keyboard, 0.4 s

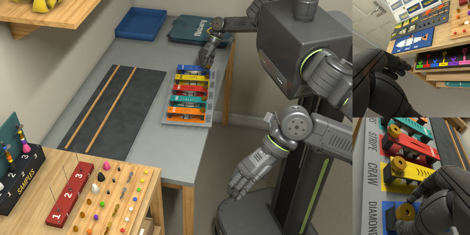R 130 1079 1560, 1 100 0, -69 1 -73, 16, tips 13 19 104, 13 60 105, 5 37 62, -8 34 55, -18 33 50. L 159 769 604, 0 100 0, 90 0 43, 81, tips 13 10 103, 18 -89 104, 3 -90 105, -11 -90 102, -24 -88 86. Base. Camera 1963, -1 67 74, 100 2 0

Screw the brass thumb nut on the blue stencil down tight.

R> w1 q13 x16 thumb 0 5 -1 index 1 -6 -1 middle 0 0 -1 ring 0 0 -1 little 0 0 -1 L> a1 w1
